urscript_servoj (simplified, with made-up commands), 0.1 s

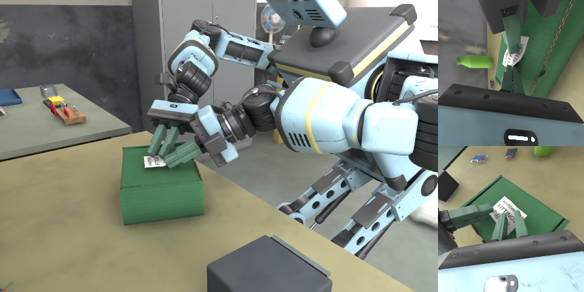R joints 146 8 -111 86 66 -30 54, 651 122 867, 56 58 -59, 73 -68 2, 17. L joints 134 53 -97 121 35 -56 -12, 634 178 867, 84 -23 -49, -49 6 -87, 0. Torso joints 232. Base. Camera 766 787 1143, -33 -87 -37, -93 36 0
right: servoj([2.5436, 0.1461, -1.9358, 1.5037, 1.1581, -0.5286, 0.9348])
right: rq_move(216)
left: servoj([2.3321, 0.9220, -1.6999, 2.1176, 0.6086, -0.9774, -0.2162])
left: rq_move(255)
set_torso([0.232])
set_base([0.000, 0.000, 0.0000])

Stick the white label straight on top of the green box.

right: servoj([2.5401, 0.1375, -1.9441, 1.4958, 1.1714, -0.5327, 0.9223])
left: rq_move(223)
